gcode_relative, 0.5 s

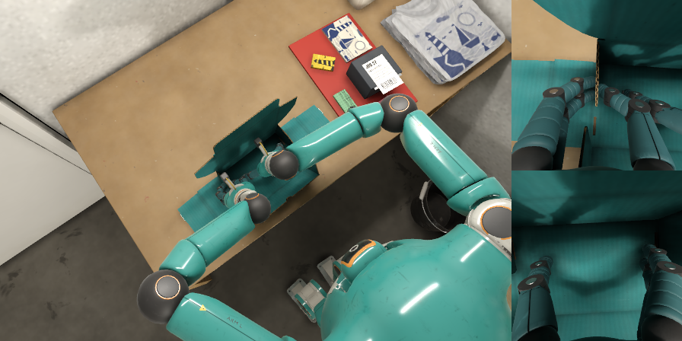R 517 -7 19, 35 -2 -94, 2 -100 3, 126, tips 0 -75 145, 12 74 147, -12 73 147. L 518 123 40, 53 3 -85, 4 -100 -1, 0, tips 0 7 144, 12 -7 145, -12 -7 146. Base. Camera 289 199 1112, 20 -15 -97, -61 -79 0

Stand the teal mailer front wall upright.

T1 G91 G1 X-6.9 Y-27.2 Z92.5 A5.4 B1.4 C0.3 S126.1
T1 M100 (thumb) 0.0 -4.9 -2.0
T1 M100 (middle) 0.0 22.7 -5.5
T2 G91 G1 X-0.1 Y0.5 Z-0.1 A0.0 B0.0 C0.0 S0.4
